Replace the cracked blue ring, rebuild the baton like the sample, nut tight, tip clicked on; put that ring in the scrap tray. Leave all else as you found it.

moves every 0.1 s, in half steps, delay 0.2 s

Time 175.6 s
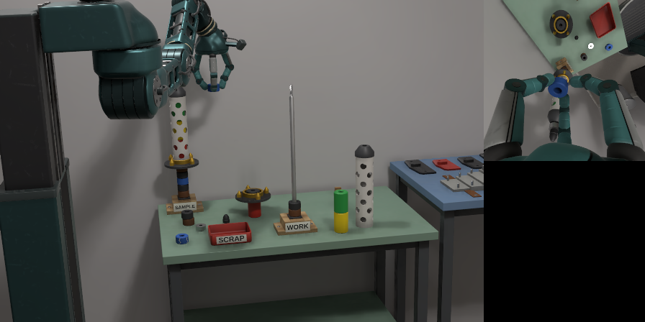C515 R475584761499600508418504442032t500473652i517510649m478512652e453560690

R520494487
R542488472500502500500
R567482456500504500500
R582478442500506500500
R593474437500506500500
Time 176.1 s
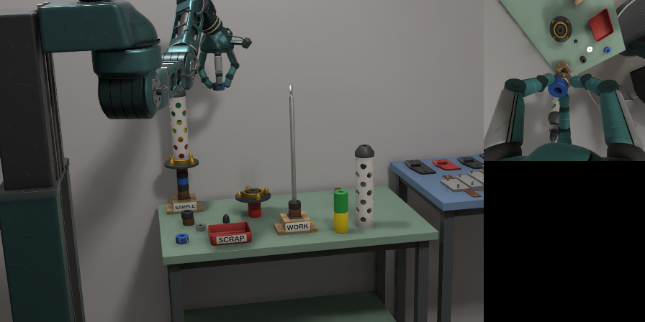C515 R485581755500600509417505444032t500473652i517510649m478512652e458564689

R593474437500506500500
R593474437
R592474435500504500500
R594474434498506501500
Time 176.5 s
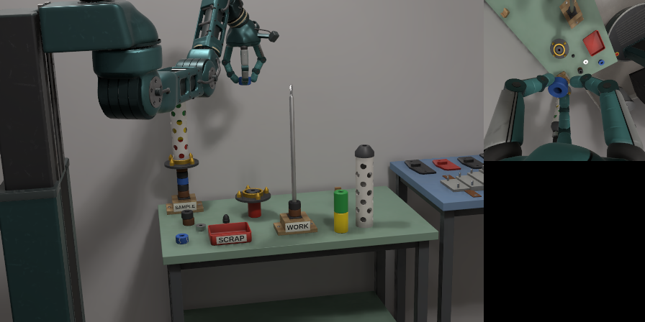C515 R504575741500600509415505447032t500473652i517510649m478512652e471567685

R591474438498506501500
R582478445500504500500
R568486453499504498500
R544504468
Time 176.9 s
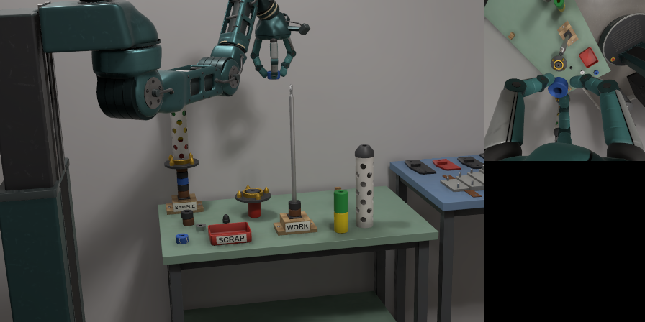C515 R520571730500600509414504450032t500473652i517510649m478512652e484565679

R522520486500502500500
R507520496
hold
R500500500
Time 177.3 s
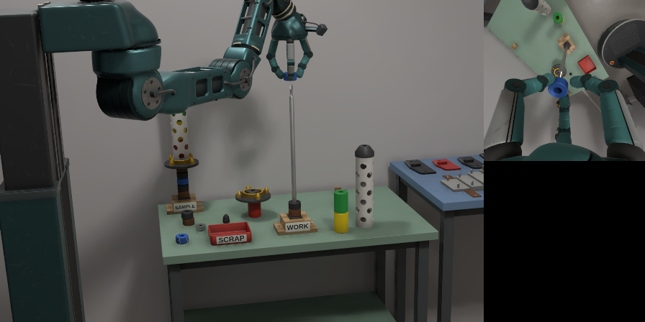C515 R527573726500600509413504451032t500473652i517510649m478512652e488567677

hold
R500500500
R500512500
R500524500
R500536500
R500542500
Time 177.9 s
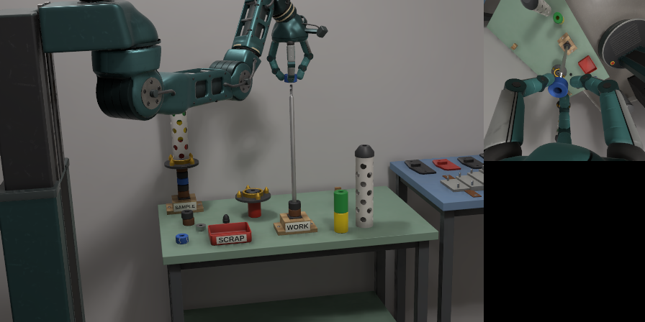C515 R527576726500600509413504451032t500473652i517510649m478512652e488569676

R500550500
R500556500
R500560500
R500560500502500499500
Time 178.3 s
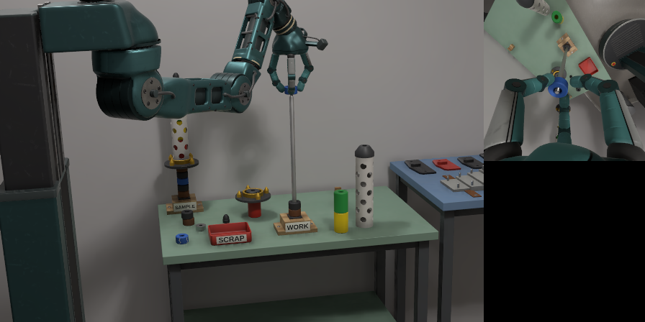C515 R527584726500600509413504451032t500473652i517510649m478512652e487578675

R501554497511500499500
R501546497521500500500
R502538495531500501500
R502534495537500500500
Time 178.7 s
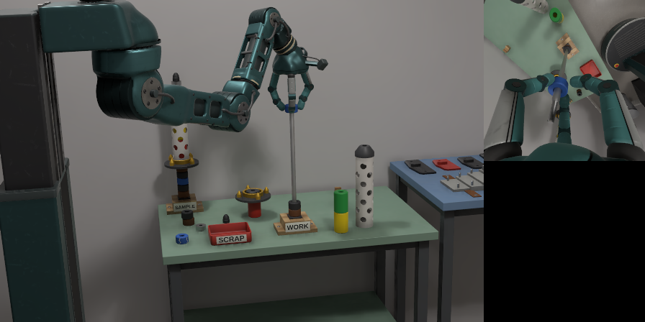C515 R527596726501599514413507451032t500473652i517510649m478512652e486590671

R499534494538500499500
R500534496537500500500
R498540497528500500500
R499552498517500502500
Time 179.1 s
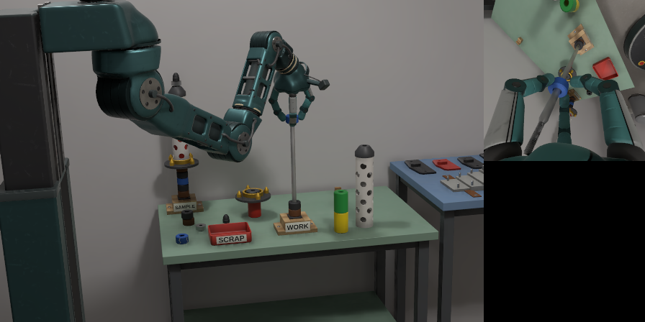C515 R527603726501592538413520455032t500473652i517510649m478512652e486607661

R500570500503500501500
R501584502493500499500
R500594500491500500500
R500598500496500500500
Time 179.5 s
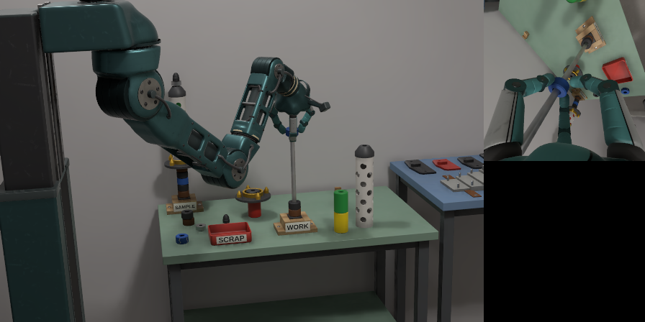C515 R527615726501588547413523457032t500473652i517510649m478512652e482617655

R499600498
R499600498
R500596500
R500588500
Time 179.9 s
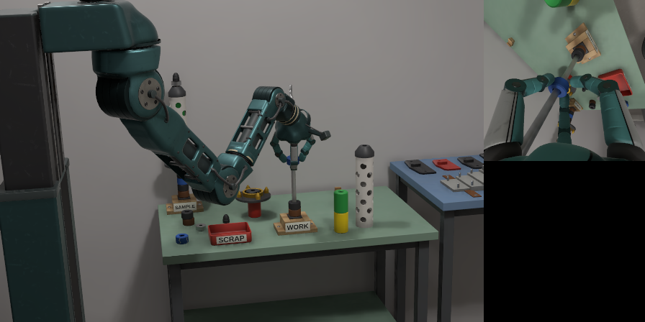C515 R527636726500590544413522456032t500473652i517510649m478512652e476625648

R500570500
R499552498
R500536500
R499526498t500505498m505497498
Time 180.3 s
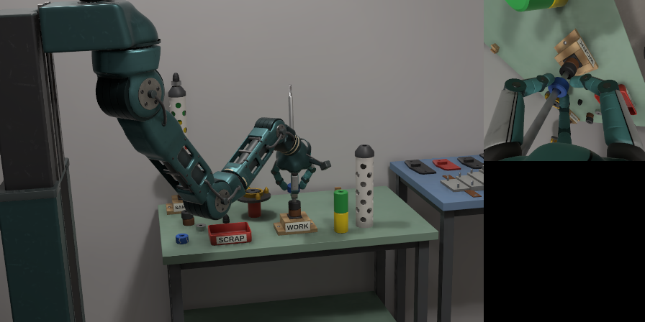C515 R527653726500590544413522456032t500473652i517510649m478512652e473629644

R500514500t500502499m502499499
Rt500499500m499500500
Rt500499500i501501500m499501500
Rt500498500i502501500m498501500
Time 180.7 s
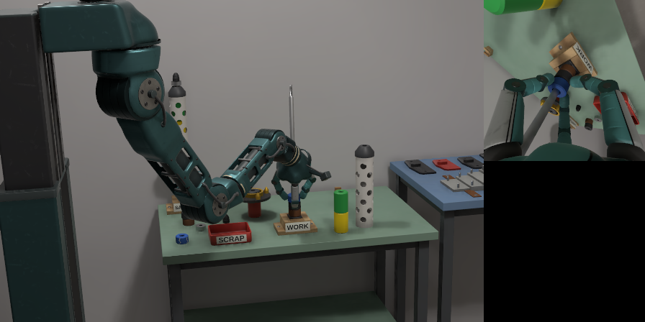C515 R527657726500590544413522456033t500472652i517510649m478513652e472630643

Rt500498500i503502500m498501500
Rt500495500i507504501m495503500
Rt500496500i509505502m495503500
Ri508505502
